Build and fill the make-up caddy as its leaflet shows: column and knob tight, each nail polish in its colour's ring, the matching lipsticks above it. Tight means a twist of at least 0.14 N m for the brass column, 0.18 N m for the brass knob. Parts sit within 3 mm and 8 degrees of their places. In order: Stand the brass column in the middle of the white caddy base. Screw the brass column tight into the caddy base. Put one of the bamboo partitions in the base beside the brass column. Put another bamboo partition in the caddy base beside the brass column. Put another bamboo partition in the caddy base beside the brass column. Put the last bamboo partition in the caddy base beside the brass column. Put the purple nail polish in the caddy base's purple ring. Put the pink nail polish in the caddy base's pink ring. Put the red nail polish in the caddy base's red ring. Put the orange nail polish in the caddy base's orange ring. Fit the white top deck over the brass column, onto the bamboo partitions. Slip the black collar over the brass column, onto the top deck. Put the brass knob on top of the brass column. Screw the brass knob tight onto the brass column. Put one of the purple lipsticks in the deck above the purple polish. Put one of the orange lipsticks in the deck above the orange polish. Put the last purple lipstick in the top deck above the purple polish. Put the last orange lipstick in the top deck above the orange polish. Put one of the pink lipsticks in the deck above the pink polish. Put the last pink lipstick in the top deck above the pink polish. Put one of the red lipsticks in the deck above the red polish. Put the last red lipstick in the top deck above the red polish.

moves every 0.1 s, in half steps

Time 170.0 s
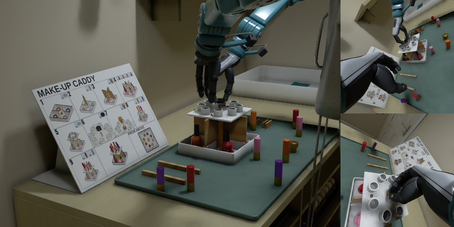C517 R538603610500600500404500472020t515529625i524565626m507564626e611521659 L522582543500600500520500402042t515482624i523425626m506425625e536510452

R501510501493500501500
R501510501
R500510500
R501510499
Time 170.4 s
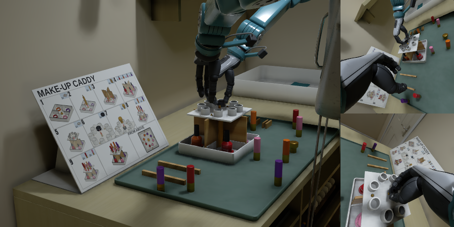C517 R538605611500600497404499472020t515529625i524565626m507564626e611523659 L522582543500600500520500402042t515482624i523425626m506425625e536510452

R501508499
R500506500
hold
hold
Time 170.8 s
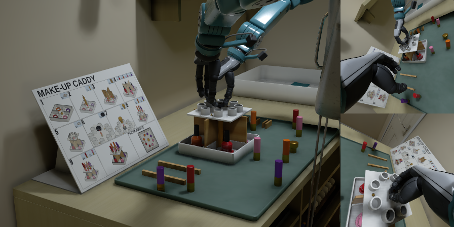C517 R538606611500600497404499472020t514529625i524565626m507564626e611524659 L522582543500600500520500402042t515482624i523425626m506425625e536510452

hold
R500512500t501504499i500498499m500498499
R500522500t500501500i500500501m500499500
R500520500t500499500i500501500m500501500
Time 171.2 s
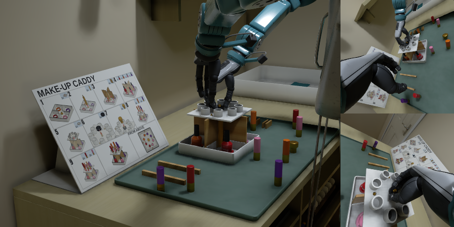C517 R538609611500600497404499472022t514528625i524565626m507565626e611525659 L522582543500600500520500402042t515482624i523425626m506425625e536510452

R501512499t500498500i500502500m500502500
Rt500498500i500502500m500503500
R500500500t500497500i500503500m500503500
R500488500t501491500i500508500m500508500
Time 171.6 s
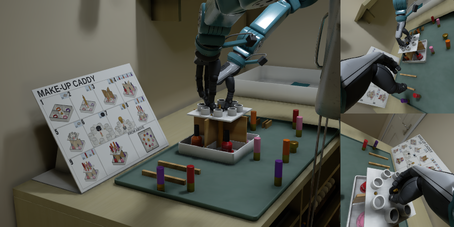C517 R538609610500600497404499472027t514526625i524568626m507568626e611526658 L522582543500600500520500402042t515482624i523425626m506425625e536510452

R504472499t501488499i500509499m500509499
R530450497500498500500t501492499
R561438490500494500500t500497500e540458537
R593448482501492501500t500501500i499501500e555470542
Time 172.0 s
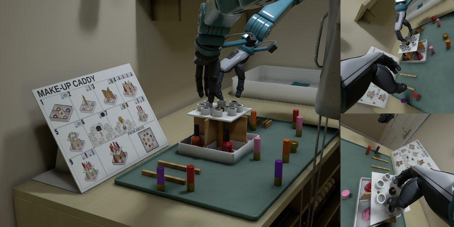C517 R547598609499600497405498469045t515516624i524576625m507576625e616521663 L522582543500600500520500402042t515482624i523425626m506425625e536510452

R614472479501490499500e565488541
R620504479501488499500e567512534
R617532479501488499500i500499500
R608560479501490499500
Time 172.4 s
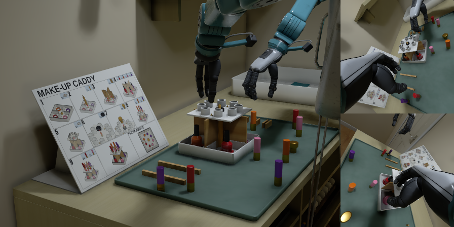C517 R572601605499600499408498462044t515518624i524576625m507576625e630523671 L522583543500600500520500402042t515482624i523425626m506425625e536510452

R598576482501492499500
R588588484501492499500
R577592486501492499500
R558590489501494499500e533556486
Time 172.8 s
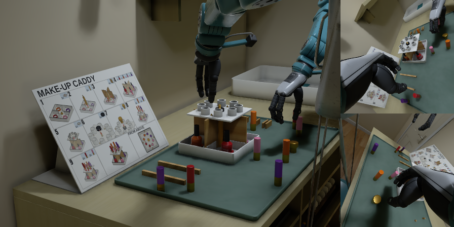C517 R590620602500600500410500457043t515518624i524576625m507576625e643538670 L522582543500600500520500402042t515482624i523425626m506425625e536510452

R540584493e521548481
R520562495
R507536499
R501516501
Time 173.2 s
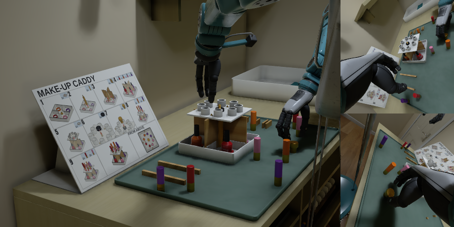C517 R594631601500600500410500456043t515518624i524576625m507576625e646546667 L522582543500600500520500402042t515482624i523425626m506425625e536510452

R500504500
hold
hold
hold
R499516499500498500500t500505500i500495500m500496500
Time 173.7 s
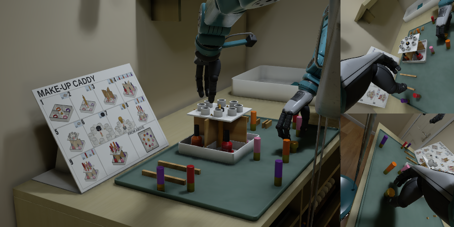C517 R594632601500600500410500456043t515518624i524575625m507576625e646546667 L522582543500600500520500402042t515482624i523425626m506425625e536510452

R497530500
R499530501t500505500i500495500m500496500
R501522501t500504500i500495500m500496500
Rt500504500i500495500m500496500
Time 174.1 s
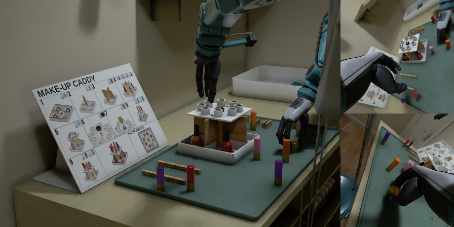C517 R594638601500600500410500455031t515523624i524569625m507571625e646549665 L522582543500600500520500402042t515482624i523425626m506425625e536510452

Rt500504500i500495500m500496500
R499500499t500504500i500495500m500496500
Rt500505500i500495500m500496500
Rt500499500i500501500m500496500
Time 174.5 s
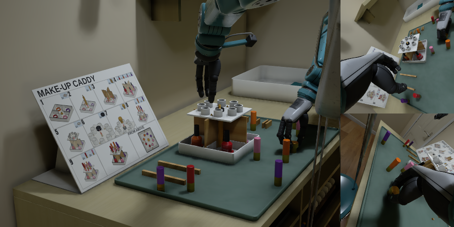C517 R594638601500600500410500455025t515526625i524564626m507566625e646550665 L522582543500600500520500402042t515482624i523425626m506425625e536510452

Ri500501500m500496501
Rm500498500
Rt500507498i500496499m500499499
Rt501512498i499494499m499498499
Rt500508498i500496499m500499499
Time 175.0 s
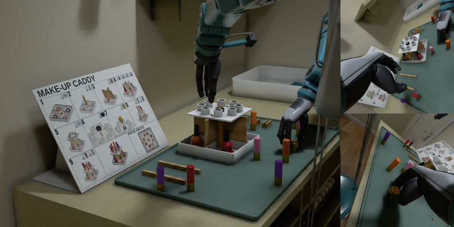C517 R594638601500600500410500455023t515526624i524564625m507565625e646550665 L522582543500600500520500402042t515482624i523425626m506425625e536510452

Rt501508499i499496499m500498499
Rt501508499i499495499m500497499e517510498
Re536524491
Rt501509498e546528488
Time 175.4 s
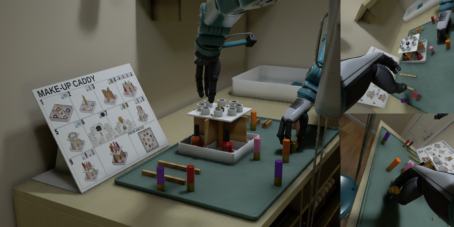C517 R594638601500600500410500455023t515527625i524564626m506565625e650552664 L522583543500600500520500402042t515482624i523425626m506425625e536510452

Rm500497499e547528483
Rt501510498e546528479
Ri499494498m500496498e545530478
Re543530476
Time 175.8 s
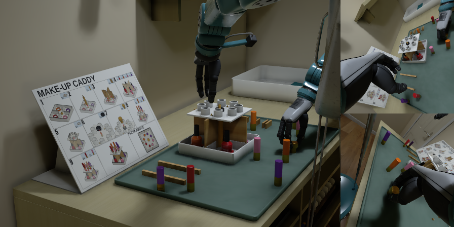C517 R594638601500600500411500455023t515527625i524564626m507565625e660558661 L522583543500600500520500402042t515482624i523425626m506425625e536510452

Re541528473
Re539526469
R500496500t501511498e535522473
R500486500t501511497e522510488
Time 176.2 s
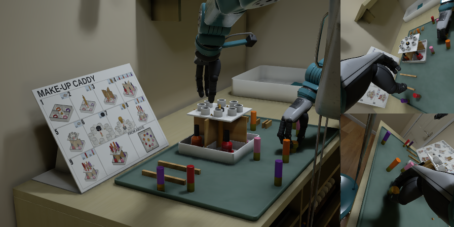C517 R594637601500600500410500455022t515527625i524564625m507565625e668563655 L522583543500600500520500402042t515482624i523425626m506425625e536510452

R494466500500498500500
R481436504500488500500
R463412507500476500500t501511497
R444404511500464500500
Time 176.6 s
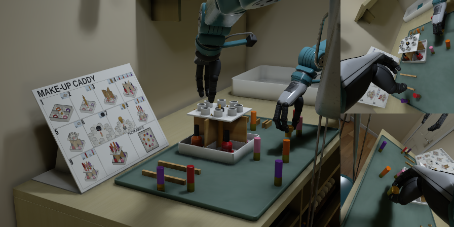C517 R588622602500600500417500445022t515527624i524564625m507565625e664559660 L522582543500600500520500402042t515482624i523425626m506425625e536510452

R432408512500454500500
R425410513500448500500i499493498
R417414514500446497500
R409422516500442497500
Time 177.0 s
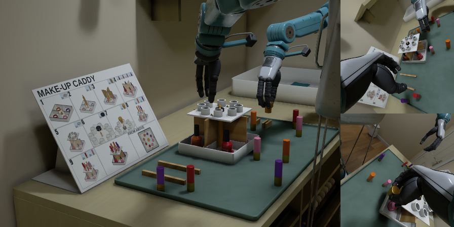C517 R572604605500600501444501417022t515527624i524564625m507565625e644546667 L522582543500600500520500402042t515482624i523425626m506425625e536510452

R402434518500436500500
R399454517499432501500
R400472516500434500500
R413488512500442500500
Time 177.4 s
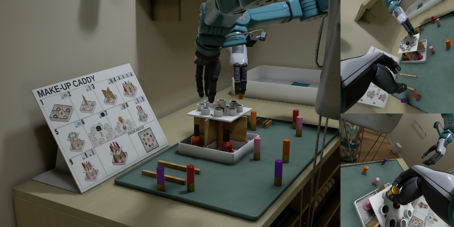C517 R550595608500600500489500401022t515527624i524564625m507565625e618539659 L522582543500600500520500402042t515482624i523425626m506425625e536510452

R427500510500452500500
R436508513500458500500
R452514509501468501500
R472518505501480501500
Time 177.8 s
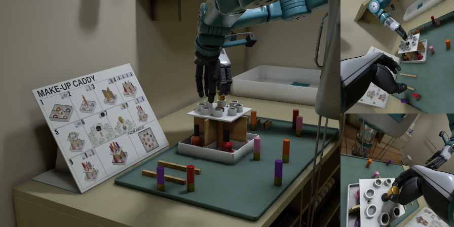C517 R539596610501600499516499401022t515527624i524564625m507565625e600536641 L522582543500600500520500402042t515482624i523425626m506425625e536510452

R488516505
hold
hold
R500502500503500500500
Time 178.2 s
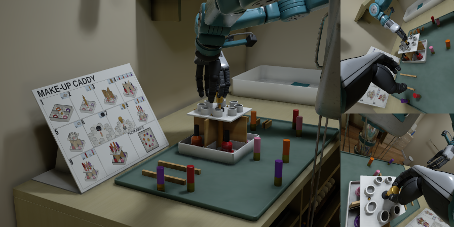C517 R538598610500600500519500402022t515527624i524564625m507565625e597536637 L522582543500600500520500402042t515482624i523425626m506425625e536510452

hold
hold
hold
R500504503497500500500
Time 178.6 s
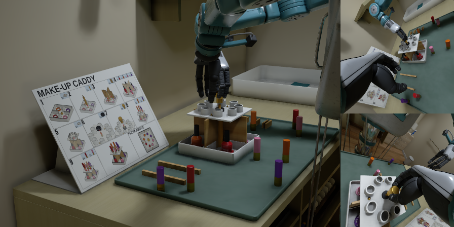C517 R538599610500600500520500402022t515527624i524564625m507565625e597536637 L522582543500600500520500402042t515482624i523425626m506425625e536510452

R501508504496500498500
R501510501
R501510501
R500510500
